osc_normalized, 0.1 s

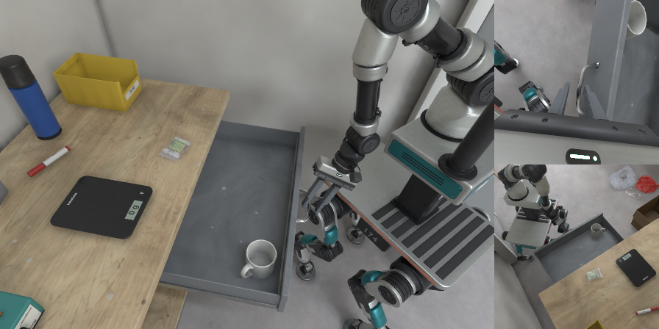R 132 370 53, 5 43 -90, 66 67 35, 36. Camera -231 900 887, 55 -40 -73, -56 -83 3

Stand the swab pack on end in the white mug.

[0.003, -0.010, 0.130, -0.023, 0.007, -0.009, 0.44]
